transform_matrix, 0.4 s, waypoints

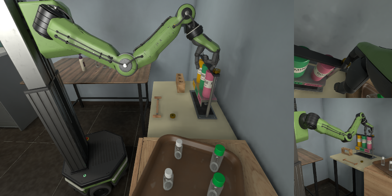R 647 -407 1046, 0 0 -100, 75 -66 0, 27, tips 15 15 124, 15 71 125, 7 44 74, -10 40 66. Base. Camera 237 -906 1292, 23 81 -55, 95 -30 -6
matrix: 0.658 0.753 -0.005 0.647 0.753 -0.658 0.002 -0.407 -0.002 -0.005 -1.000 1.046; gripper: 0.027; thumb: 0.015 0.015 0.124; index: 0.015 0.071 0.125; middle: 0.007 0.044 0.074; ring: -0.010 0.040 0.066
base: 0.000 0.000 0.000

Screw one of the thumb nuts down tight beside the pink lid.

matrix: 0.618 0.786 -0.006 0.668 0.786 -0.618 0.003 -0.403 -0.002 -0.006 -1.000 1.043; gripper: 0.034; index: 0.015 0.083 0.126; middle: 0.007 0.043 0.073; ring: -0.010 0.040 0.065
base: 0.000 0.000 0.001
